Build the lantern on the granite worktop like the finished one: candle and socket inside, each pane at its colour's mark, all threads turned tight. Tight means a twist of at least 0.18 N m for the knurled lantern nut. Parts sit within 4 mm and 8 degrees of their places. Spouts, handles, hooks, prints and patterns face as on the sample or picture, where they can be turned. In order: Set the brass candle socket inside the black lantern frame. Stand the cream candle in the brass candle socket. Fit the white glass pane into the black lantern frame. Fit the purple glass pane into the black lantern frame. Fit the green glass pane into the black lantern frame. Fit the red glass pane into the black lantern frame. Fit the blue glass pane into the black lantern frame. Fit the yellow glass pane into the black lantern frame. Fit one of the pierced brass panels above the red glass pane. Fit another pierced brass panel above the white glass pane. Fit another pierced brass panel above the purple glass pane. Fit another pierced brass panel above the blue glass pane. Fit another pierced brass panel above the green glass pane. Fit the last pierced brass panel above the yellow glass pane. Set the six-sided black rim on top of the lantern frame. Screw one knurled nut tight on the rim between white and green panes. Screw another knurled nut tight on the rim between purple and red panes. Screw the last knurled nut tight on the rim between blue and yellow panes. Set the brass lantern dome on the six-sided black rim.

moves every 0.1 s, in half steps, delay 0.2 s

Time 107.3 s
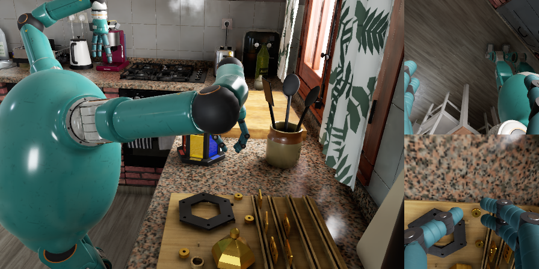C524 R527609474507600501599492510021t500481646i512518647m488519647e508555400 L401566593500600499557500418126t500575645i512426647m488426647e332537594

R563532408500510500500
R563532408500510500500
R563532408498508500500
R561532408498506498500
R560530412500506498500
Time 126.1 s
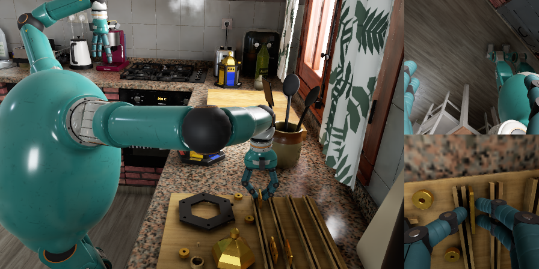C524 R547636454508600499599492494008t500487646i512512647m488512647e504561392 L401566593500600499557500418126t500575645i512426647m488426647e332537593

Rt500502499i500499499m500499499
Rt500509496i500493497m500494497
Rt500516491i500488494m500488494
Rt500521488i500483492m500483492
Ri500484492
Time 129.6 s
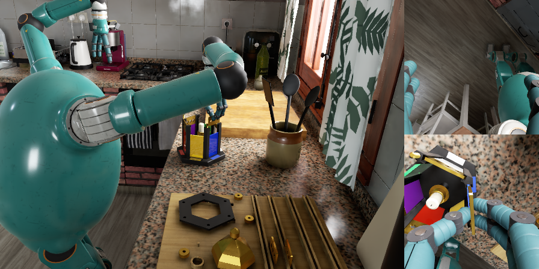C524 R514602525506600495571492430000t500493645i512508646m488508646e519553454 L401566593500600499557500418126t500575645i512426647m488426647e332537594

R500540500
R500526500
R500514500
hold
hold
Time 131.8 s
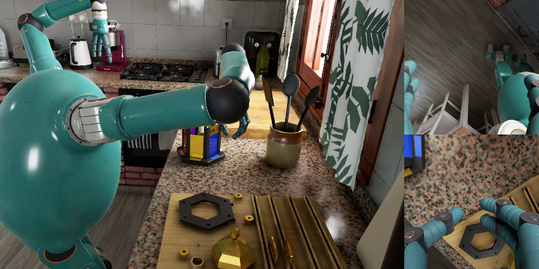C524 R528602484505600498584495446020t500481646i512518647m488518647e515554415 L401566593500600499557500418126t500575645i512426647m488426647e332537593

R538532390502476502500
R538532392502476502500
R536530392500476502500
R536530390498478502500
R538530390500478502500
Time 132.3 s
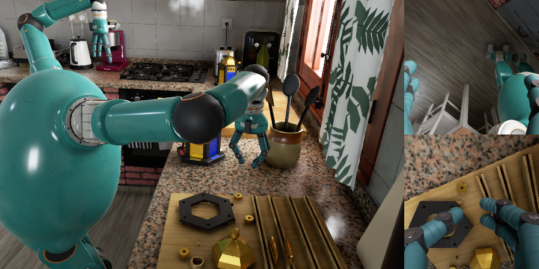C524 R538611454502600500594498466020t500481646i512518647m488518647e501555390 L401566593500600499557500418126t500575645i512426647m488426647e332537593

R538532390500478502500
R538532392500480502500
R538532392500480502500
R538530392498482502500e485504487
R534528394498486502500
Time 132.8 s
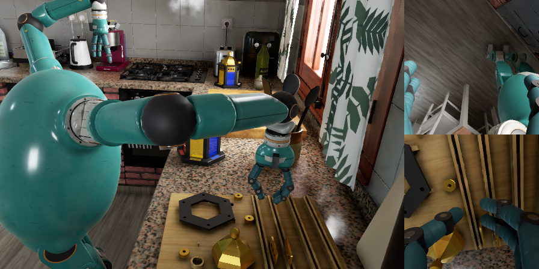C524 R548619424499600501599501485020t500481646i512518647m488518647e488552380 L401566593500600499557500418126t500575645i512426647m488426647e332537593

R530524413500488500500
R522520434500492500500
R511510465
hold
R502500500
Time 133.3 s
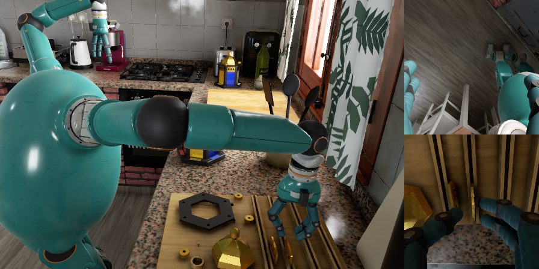C524 R555626400497600501600503495020t500481646i512518647m488518647e486553378 L401566593500600499557500418126t500575645i512426647m488426647e332537593

hold
hold
R498520502498500500500t500504500i500496500m500496500
R496540502t500505500i500495500m500495500
R498544500t500505500i500495500m500495500
R500536500t500503499i500498499m500498499
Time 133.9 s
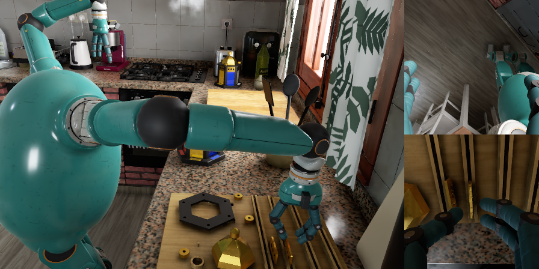C524 R555628400498600500600502495019t500482646i512518647m488518647e487553379 L401566593500600499557500418126t500575645i512426647m488426647e332537593

R500522500t500509496i500493497m500493497
R500508500500498498500t500504499i500497499m500497499
Rt500509497i500493498m500493498
R500498500500500500500t500512494i500490496m500490496
Rt500511495i500491497m500491497
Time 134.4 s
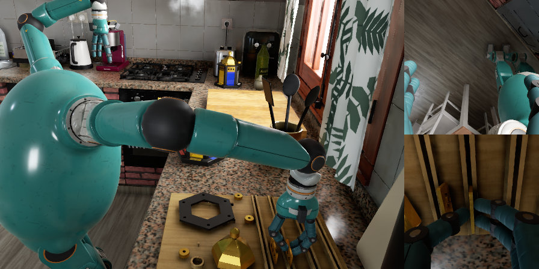C524 R555636400498600500600502496003t500491643i512510645m488510645e488554379 L401566593500600499557500418126t500575645i512426647m488426647e332537593

Rt500507497i500494498m500494498
R500496500t500503499i500497499m500497499
R498478502t500502500i500498500m500498500
R495458511500498500500t500501500i500499500m500499500
R480448542500490500500t500499500i500501500m500500501
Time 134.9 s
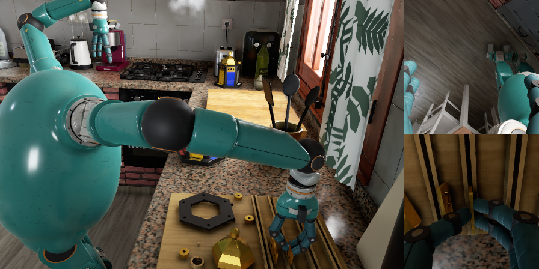C524 R555635400498600500600502496000t500492643i512509645m488509645e488554379 L401566593500600499557500418126t500575645i512426647m488426647e332537593

R463446578500482500500t500499500i500501500
R455450597500476498500
R452454605500470498500
R450456607500466500500t500500501m500501500
R450456607502464500500t500498501i500501501
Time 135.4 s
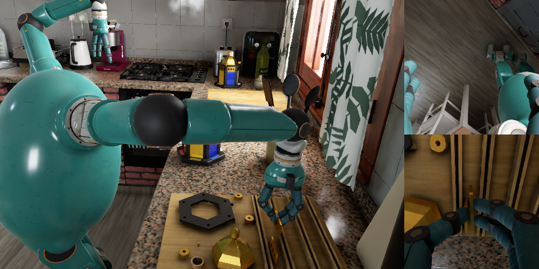C524 R548622415499600500600501508003t500490644i512510646m488510646e485552378 L401566593500600499557500418126t500575645i512426647m488426647e332537593

R450456607502462500500
R448456607502460500500t500498501i500502501m500502501
R450456607502458498500i500501500m500501500
R460464586502466500500t500499500m500501500
R480482542
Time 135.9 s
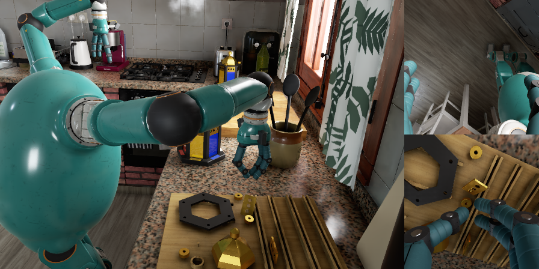C524 R535610444501600500591499542006t500488645i512511647m488511647e491552383 L401566593500600499557500418126t500575645i512426647m488426647e332537593

hold
R502502498500500500500
hold
hold
hold
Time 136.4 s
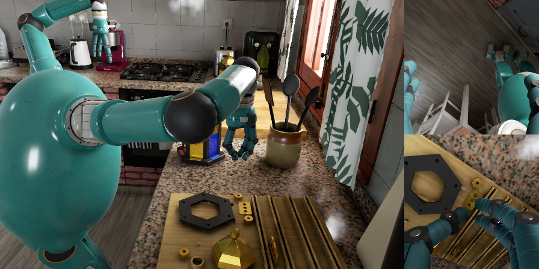C524 R530605455502600500583498556008t500487645i512512646m488512647e497554387 L401566593500600499557500418126t500575645i512426647m488426647e332537593

R500500500 B500502495
B501506483
B502512468
B503517455
B504521444
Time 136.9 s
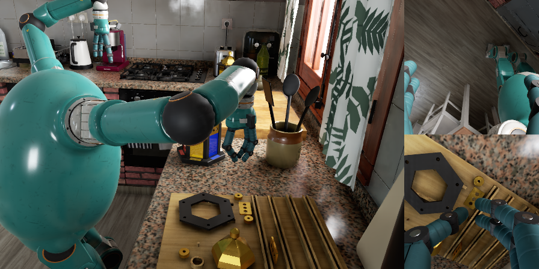C524 R529605453502600500584498554008t500487645i512512646m488512647e495554386 L403566593500600500556500417126t500575645i512426647m488426647e334537596

B504524436
B504526430
B505527428
B505526431
B505524436
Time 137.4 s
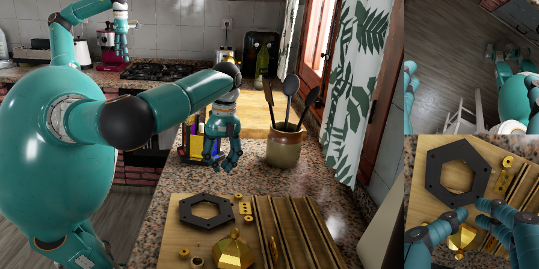C524 R514605437502600500594498534008t500487645i512512646m488512647e467554379 L422566601499600500536500407126t500575645i512426647m488426647e356537618

B504521444
B503516455
B502511468
B501506483
hold
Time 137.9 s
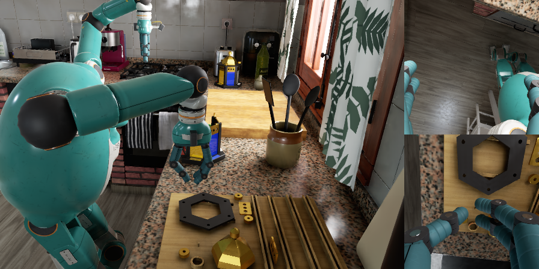C524 R496605424502600500599498512008t500487645i512512646m488512647e436554378 L444566605499600500514500401126t500575645i512426647m488426647e383537636

hold
hold
hold
hold
R519498506500518500500t500495500i500504500m500505500
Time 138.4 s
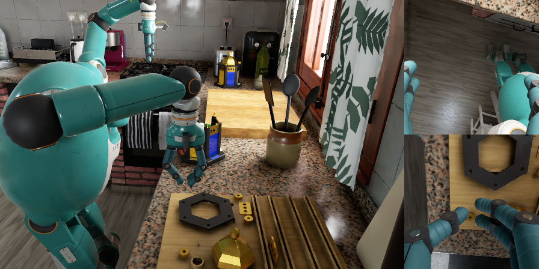C524 R494605422502600500600498509008t500487645i512512646m488512647e433554378 L447566604499600500511500401126t500575645i512426647m488426647e387537638

R539500508500538500500t500487500i500513500m500513500
R555516513500560500500t500486500i500514500m500514500
R562534514500580500500
R562542514500588500500
R556538515500590498500
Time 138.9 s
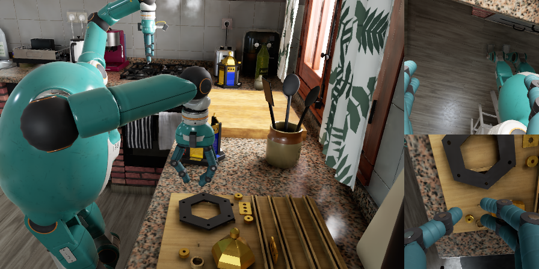C524 R501606424501600499598499482027t500477645i512521646m488521647e440556380 L447566605500600500511500401126t500575645i512426647m488426647e387537638

R551534513500590498500
R551534513498590498500e544516524
R553536513498590498500e545512528
R555536513500590498500
R557538513500588498500
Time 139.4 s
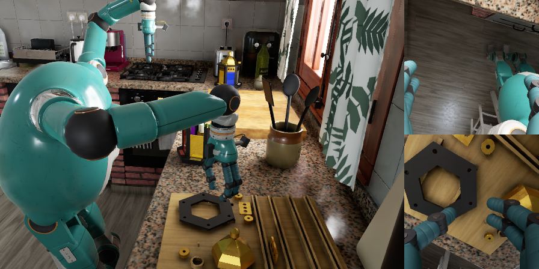C524 R516617428500600498552498414037t500473645i512526646m488526647e455562386 L447566605500600500511500401126t500575645i512426647m488426647e387537638

R562542514500586498500
R560540514500574500500
R551534513498556500500
R529520507498530498500
hold
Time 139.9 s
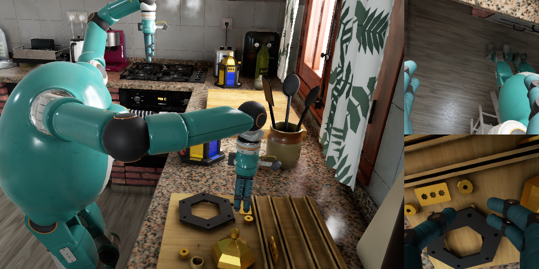C524 R533627431499600498475498403037t500473645i512526646m488526647e468568396 L447566605499600500511500401126t500575645i512426647m488426647e386537638

R500500498
R500500500
R500504502t500503500i500497500m500497500
R500522502502500500500t500504499m500497499
R500540500t500503500m500497500
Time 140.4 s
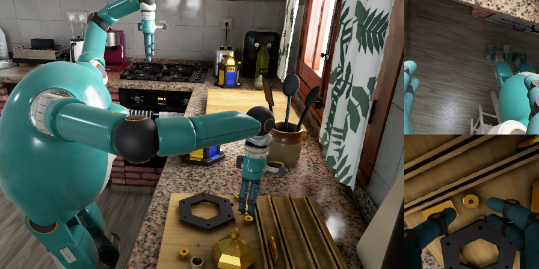C524 R536630432499600497462497408037t500473645i512526646m488526647e471570399 L446566605500600500511500401126t500575645i512426647m488426647e386537638

R498544500t500504499i500497499m500497499
R500536500t500509497i500493498m500493498
R500522500t500502500i500498500m500498500
Rt500497501i500501501m500501501
Rt500495502
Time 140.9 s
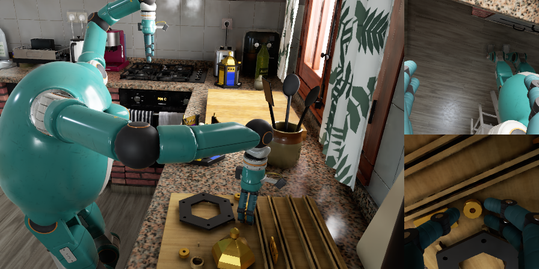C524 R536639432499600498462498408026t500478644i512522646m488522646e471573398 L447566605499600500511500401126t500575645i512426647m488426647e386537638

hold
Rt500503500i500496500m500496500
Rt500504500i500495500
Rt500504500m500495500
Rt500504500i500495500m500495500
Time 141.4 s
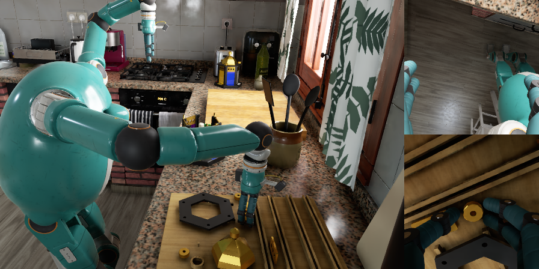C524 R536639433499600498462498407026t500478645i512521647m488521646e471574398 L447566605499600500511500401126t500575645i512426647m488426647e386537638

Rt500504500i500495500m500496500
Rt500502500i500495500m500495500
Rt500501500i500499500m500499500
Rt500506498i500495498m500496499
Rt500512495i500492496m500492497
Rt500516493i500489495m500489495
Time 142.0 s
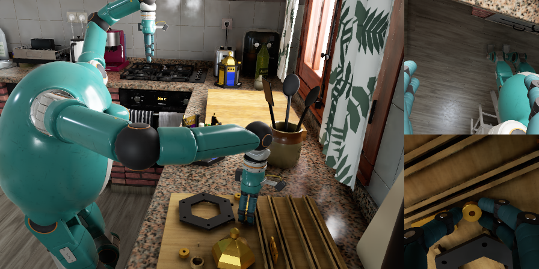C524 R536639433499600498462498407018t500481646i512516647m488515647e471574398 L447566605499600500511500401126t500575645i512426647m488426647e386537638

hold
Ri500489496m500489496
Rt500514495
hold
hold
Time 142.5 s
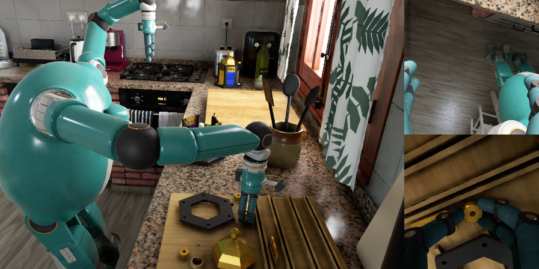C524 R536639432499600498462498407015t500483645i512515646m488514646e471574398 L447566605499600500511500401126t500575645i512426647m488426647e386537638

R500490500
R500480502
R497468514500504500500
R495464531500510500500
R491472553500518500500e514482517
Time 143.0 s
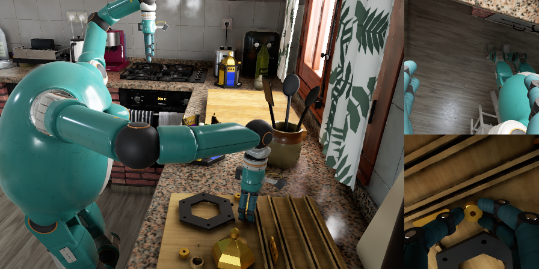C524 R536637433499600498462498408015t500483645i512515646m488514646e471573398 L447566605499600500511500401126t500575645i512426647m488426647e386537638

R487486570500526500500
R485494578500532500500
R486494580500534500500
R486494580500534502500
R485496578500534502500
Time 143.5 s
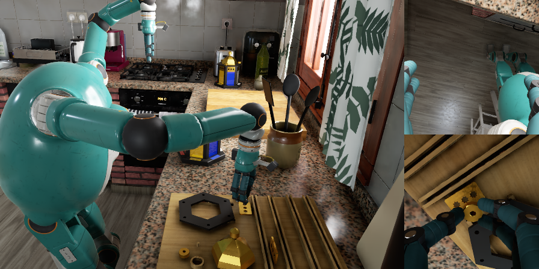C524 R534631448499600498445498417015t500483645i512515646m488514646e475570403 L447566605499600500511500401126t500575645i512426647m488426647e387538638

R485504578500530500500
R487516572500526500500
R490534547500516500500
R494544525500508500500
R497530508
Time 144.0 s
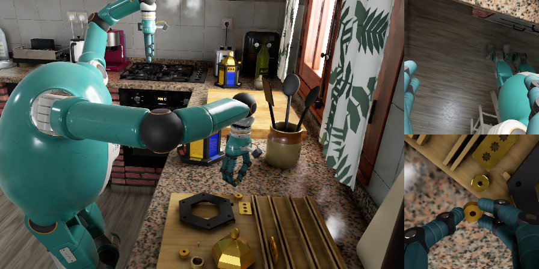C524 R530632469498600498423497436015t500483645i512515646m488514646e482571413 L447566605499600500511500401126t500575645i512426647m488426647e387538638

R500510502
hold
hold
R500508500500500502500
R500518500500500504500
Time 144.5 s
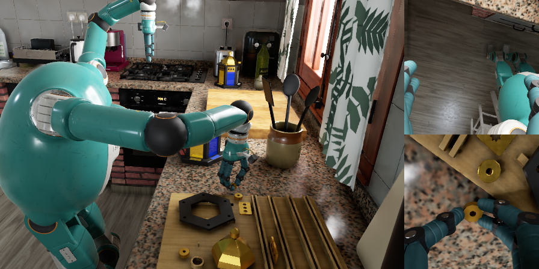C524 R529638472498600498421497439015t500483645i512515646m488514646e483574415 L447566605500600500511500401126t500575645i512426647m488426647e387538638

R500520500
R500514500
hold
hold
R500500500498498500500t500511496i500492498m500491497
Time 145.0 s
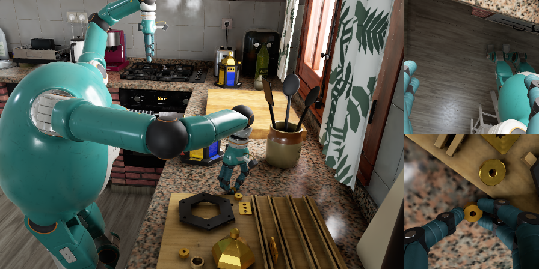C524 R529642472496600498421496439015t500483645i512515646m488514646e483576416 L447566605499600500511500401126t500575645i512426647m488426647e387538638

R502500500498496500500t500504499i500497499m500497499
R502500500500494500500t500499500i500501500m500501500
R500500500500494500500t500498500i500502500m500502500
R500500500500494500500t500497500i500503500m500503500
R500496500t500496500i500504500m500504500
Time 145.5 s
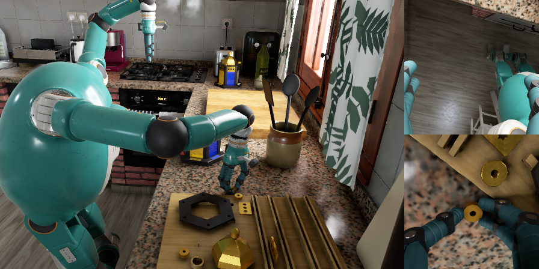C524 R529642472496600498423496436017t500482645i512517647m488516647e483576416 L447566605499600500511500401126t500575645i512426647m488426647e387538638

R500476498500504500500t500487500i500513500m500515500
R501456494t500481500i500520500m500521500
R511448467502478498500t500484500i500517500m500517500
R520456438504446498500
R523478421506426497500
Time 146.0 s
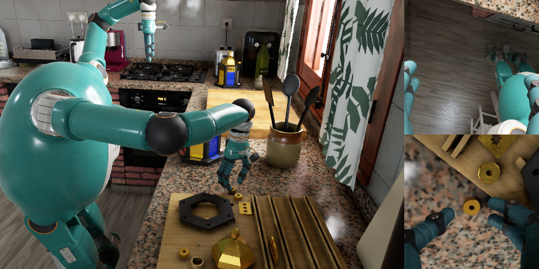C524 R530636471497600498424496435048t500467645i512531647m488532647e483574416 L447566605500600500511500401126t500575645i512426647m488426647e387538638

R524502419506420497500
R525512423504428496500e476500464
R520510434504446498500
R510506461502470500500
hold
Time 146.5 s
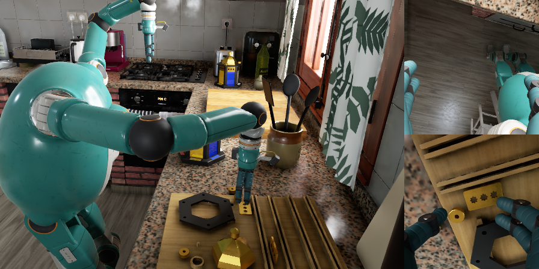C524 R536633450500600501479501402060t500461645i512538647m488537647e477572405 L447566605499600500511500401126t500575645i512426647m488426647e387538638

hold
hold
R500500500t500498501i500502501m500502501
Rt500489503i500510502m500511502
Rt500478503i500520502m500520502
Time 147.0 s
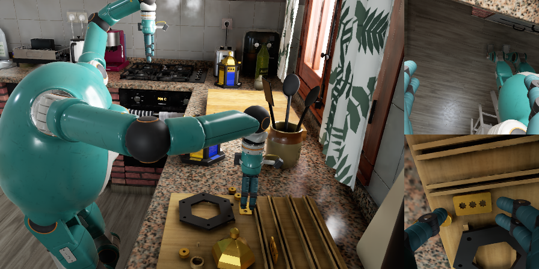C524 R537633447500600502487502401060t500461645i512538647m488538647e475572403 L447566605499600500511500401126t500575645i512426647m488426647e387538638

Rt500469500i500530500m500530500
Rt500477499i500523499m500527498
Ri500517497
Rt500493498i500508498
hold
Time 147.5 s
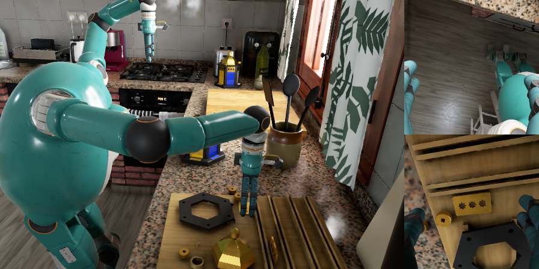C524 R537633447500600502487502401122t500430647i512568648m488569648e475572403 L447566605499600500511500401126t500575645i512426647m488426647e387538638

hold
Rt500507499i500491500m500492500
Rt500512500i500488500m500489500
Ri500489499m500489499
Rt500509499i500490499m500490499
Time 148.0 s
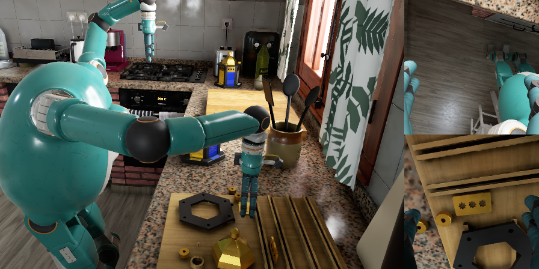C524 R537633447500600502487502401123t500429646i512569647m488569647e475572403 L447566605499600500511500401126t500575645i512426647m488426647e387538638

Rt500507500i500489500m500490500
Rt500506500i500488500m500488500
Rt500506500i500487500m500488500
Rt500507499i500488496m500489498
Rt500507499i500488491m500488492
